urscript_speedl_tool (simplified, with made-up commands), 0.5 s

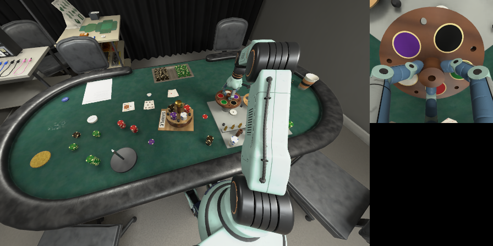R 304 591 631, 0 100 0, -90 0 -44, 30, tips 0 -22 145, 20 12 145, -21 12 145. Base. Camera 1477, 0 83 56, 100 0 0

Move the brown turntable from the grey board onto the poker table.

speedl(in_tool([0.039, 0.156, -0.075, 0.00, 0.00, 0.44]), a=5)
rq_move(228)
set_thumb([0.000, -0.002, 0.002])
set_index([0.001, -0.002, 0.001])
set_middle([0.003, 0.002, -0.001])
set_base([0.000, 0.000, 0.000])
